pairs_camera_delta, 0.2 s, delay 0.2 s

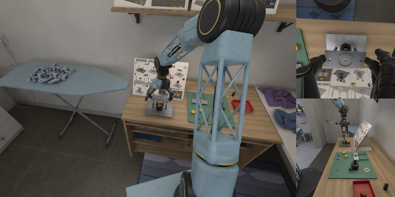R 85 -8 1002, 0 71 71, -98 -13 13, 114, tips 0 -70 176, 30 95 176, 0 67 178, -30 95 177. Camera 1639, 0 -70 -71

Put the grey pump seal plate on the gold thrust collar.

position x=+0 y=+6 z=+6 grip=-15 thumb thumb_x=+0 thumb_y=+15 thumb_z=+1 index index_x=+0 index_y=+0 index_z=+0 middle middle_x=+0 middle_y=-25 middle_z=+0 ring ring_x=+0 ring_y=+0 ring_z=+0
